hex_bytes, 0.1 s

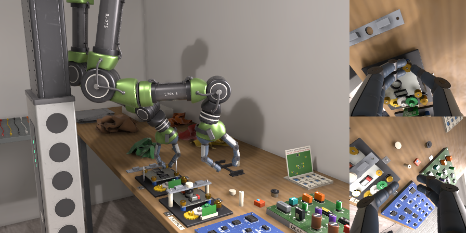R 150 382 1011, 41 91 -1, 91 -41 -9, 37, tips 0 -28 145, 12 27 146, -12 26 146. L -40 486 1296, -2 100 0, 100 2 4, 8, tips 0 14 145, 12 -11 146, -12 -11 146. Base. Camera 1330, 0 22 98, 100 2 0

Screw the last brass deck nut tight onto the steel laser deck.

800800800800800800B548008008008008008008008008008018077FF800800800FFF80084781A8007D380D8007CD80E800800800
